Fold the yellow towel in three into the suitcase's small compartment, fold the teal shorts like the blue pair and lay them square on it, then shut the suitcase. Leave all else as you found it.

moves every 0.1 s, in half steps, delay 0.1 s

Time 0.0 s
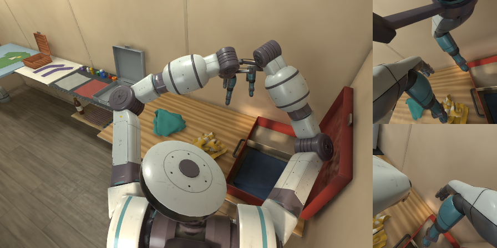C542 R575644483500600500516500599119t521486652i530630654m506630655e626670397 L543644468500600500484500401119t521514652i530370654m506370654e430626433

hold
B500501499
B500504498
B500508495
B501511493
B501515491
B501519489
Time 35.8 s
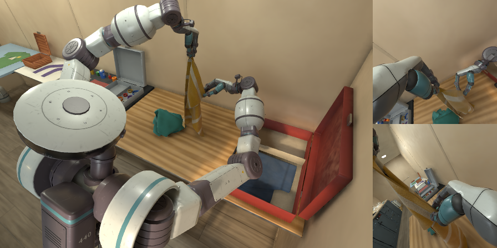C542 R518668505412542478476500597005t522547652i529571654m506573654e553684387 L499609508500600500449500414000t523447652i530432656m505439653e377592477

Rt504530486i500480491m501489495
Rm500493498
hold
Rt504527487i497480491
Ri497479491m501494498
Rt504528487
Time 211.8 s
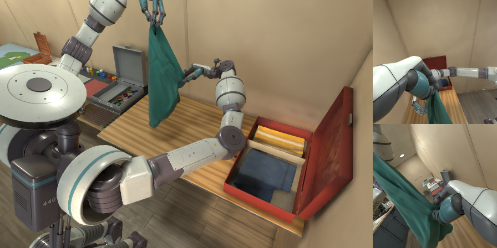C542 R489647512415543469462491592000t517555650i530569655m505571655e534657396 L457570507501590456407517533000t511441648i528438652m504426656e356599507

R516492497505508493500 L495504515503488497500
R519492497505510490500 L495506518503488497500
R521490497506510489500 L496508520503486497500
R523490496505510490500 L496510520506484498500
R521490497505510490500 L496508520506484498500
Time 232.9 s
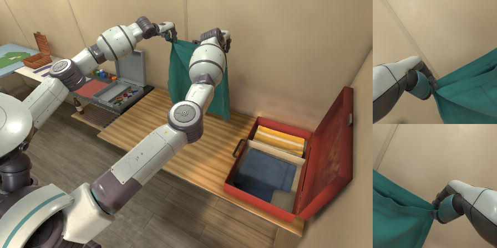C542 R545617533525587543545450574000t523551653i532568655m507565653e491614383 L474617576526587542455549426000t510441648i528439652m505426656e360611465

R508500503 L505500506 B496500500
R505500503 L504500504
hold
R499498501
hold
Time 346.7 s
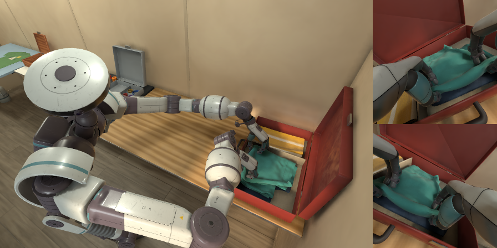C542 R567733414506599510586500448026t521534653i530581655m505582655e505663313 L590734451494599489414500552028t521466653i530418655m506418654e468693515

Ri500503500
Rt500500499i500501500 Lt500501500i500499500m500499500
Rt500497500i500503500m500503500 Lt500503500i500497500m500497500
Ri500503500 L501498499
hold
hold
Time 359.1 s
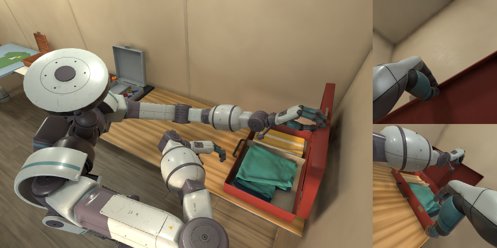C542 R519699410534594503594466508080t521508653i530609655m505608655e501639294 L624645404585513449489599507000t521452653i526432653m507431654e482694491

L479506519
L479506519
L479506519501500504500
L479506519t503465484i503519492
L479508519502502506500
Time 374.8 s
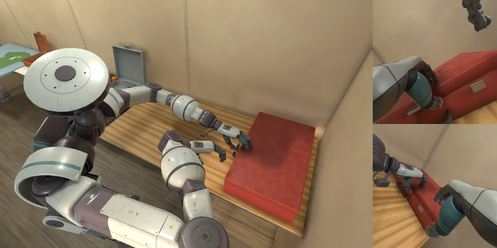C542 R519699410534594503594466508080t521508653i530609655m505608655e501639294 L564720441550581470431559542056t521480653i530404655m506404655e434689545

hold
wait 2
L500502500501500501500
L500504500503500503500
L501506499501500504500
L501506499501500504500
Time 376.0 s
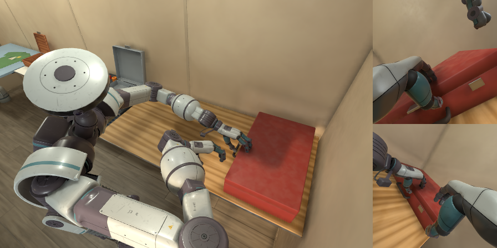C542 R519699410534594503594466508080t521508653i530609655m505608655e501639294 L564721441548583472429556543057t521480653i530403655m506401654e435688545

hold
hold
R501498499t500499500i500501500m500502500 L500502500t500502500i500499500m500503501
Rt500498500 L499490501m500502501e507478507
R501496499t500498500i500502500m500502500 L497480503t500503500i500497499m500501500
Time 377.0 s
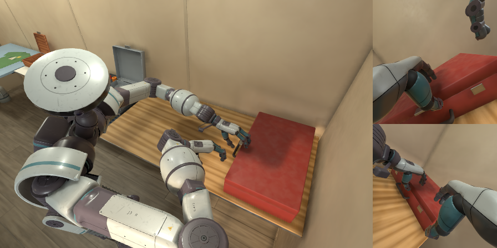C542 R519697409534594503594466508090t521502653i530613655m505613655e501638293 L559711444546585474427553543066t521485653i530399655m506399655e434680549

R499492496t500496500i500504500m500504500 L478466511501498504500t500504500i500496500m500496500
R498492494t500498500i500502500m500502500 L478466511503498503500t500501500i500499500m500499500
R496492496t500495500i500505500m500505500 L477468510503498503500t500504500i500496500m500496500
R497492497t500498500i500502500m500502500e499486499 L477466510501498504500t500502500i500499500m500499500
R497492497t500496500i500504500m501504500e499488499 L474470513501498504500t500505500i500496500m500495500
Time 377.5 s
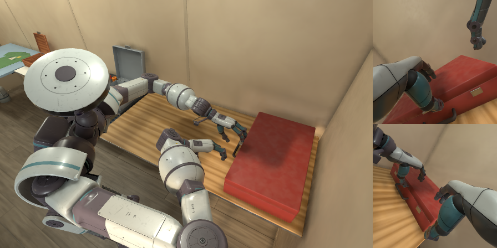C542 R518694408534594503594466508100t521498653i530618655m505618655e500636292 L553702447544587476424550542073t521489653i530395655m506395655e430674553

R499494499t500498500i500502500 L472476514501496501500t500501500i500499500m500499500
R499494499t500496500i500504500m500504500 L472480514501496501500t500504500i500496500m500496500
R500492497t500498500i500501500m500502500 L472478514t500502500i500498500m500498500e478474514
R499492496t500497500i500503500m500504500 L474476515501496504500t500505500i500495500m500495500e481470514
R497494497m500502500 L472476514t500502500i500498500m500498500
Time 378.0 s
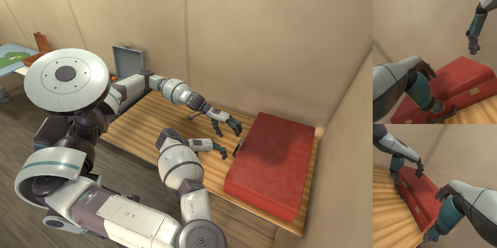C542 R518693407534594503594466508110t521493653i530623655m506623655e500634291 L545695451543588479422548540084t521494654i530390655m506390655e424668557

R497496497t501497500i500503500m500503500 L472478514501496504500t500504500i500496500m500496500
R499494499 L472478514i500498500m500498500
R499494499t500498500i500502500m500503500 L472478514501498501500t500505500i500495500m500495500
R497494497 L472478514503496503500t500502500i500498500m500498500
R497492497t500498499i500502499m500503499 L472478517t500505500i500496500m500495500
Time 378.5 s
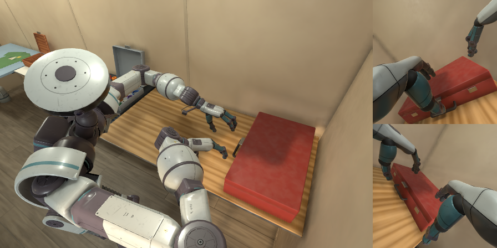C542 R517691406534594503594466508117t521489653i530627655m506626655e499634290 L538690454541589481419546538093t521499654i530385655m505385655e418663560

R499492496m500502500 L472476517501496501500t500503500m500497500
R499494496t500497499i500503499m500503500 L472476517501494501500t500505500i500495500m500495500
R499494499 L474478515500496503500t500507500i500493500m500493500
Rt500499500 L484488509500498503500t500509499i500492500m500490500
R500500500m500501500 Lt501509498i500494499m500490499
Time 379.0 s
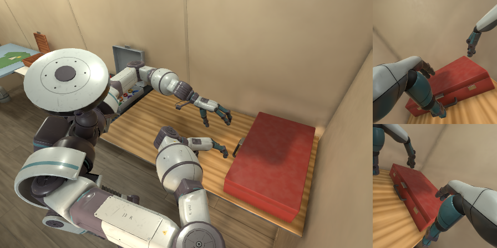C542 R517689406534594503594466508119t521487652i530630653m506630655e499633290 L531684458540590483417544535115t521510653i530374655m505374655e411657563

L501502501i500495499
hold
Lt500501500
hold
hold
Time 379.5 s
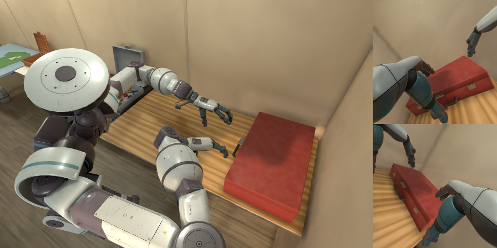C542 R517689405534594503594466508119t521486652i530630653m506630655e499633290 L531684458540590483417544535119t521514652i530372654m505370654e411657563

hold
R500500500
hold
hold
hold
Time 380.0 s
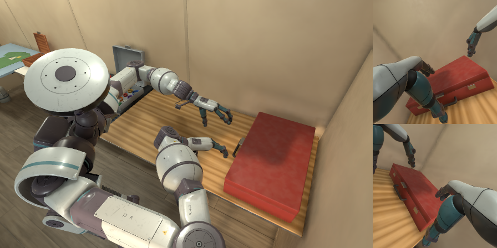C542 R517689405534594503594466508119t521486652i530630653m506630655e499633290 L531684458540590483417544535119t521514652i530372654m505370654e411657563

hold
hold
hold
hold
hold
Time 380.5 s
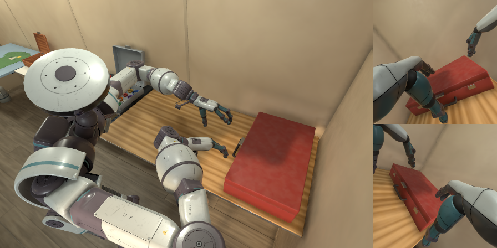C542 R517689405534594503594466508119t521486652i530630653m506630655e499633290 L531684458540590483417544535119t521514652i530372654m505370654e411657563

done
